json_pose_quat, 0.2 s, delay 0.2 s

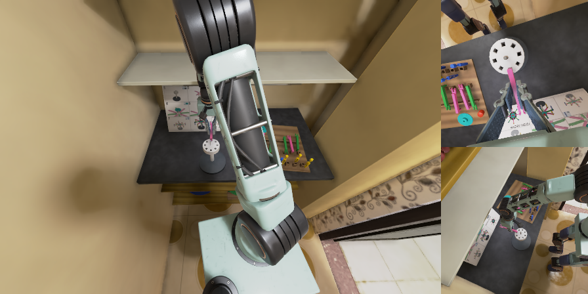R 520 47 194, 0 -1 -100, 21 98 -1, 11. Camera -7 119 753, 59 -13 -80, -22 -98 0
{"arm": {"position": [0.520, 0.047, 0.194], "rotation": [0.001, 0.108, 0.994, -0.004], "gripper": 0.011}}

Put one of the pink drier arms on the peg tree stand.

{"arm": {"position": [0.520, 0.047, 0.185], "rotation": [0.002, 0.108, 0.994, -0.004], "gripper": 0.008}}
